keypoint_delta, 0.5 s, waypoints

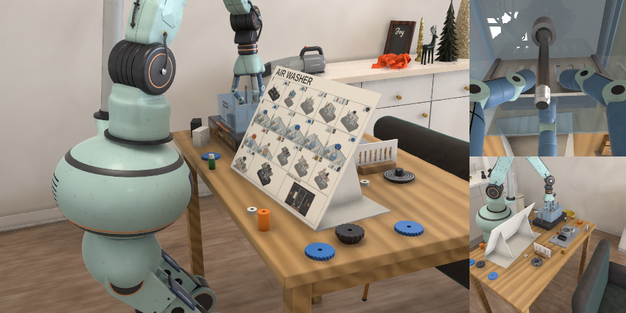R 35 372 1523, 3 100 -8, 97 -5 -23, 27, tips 0 -22 147, 18 11 147, -19 11 147. Base. Camera 496, -1 34 94, 100 4 0

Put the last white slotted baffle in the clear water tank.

R501461498496500501505500499t500500500i500500500m500500500 B500500500
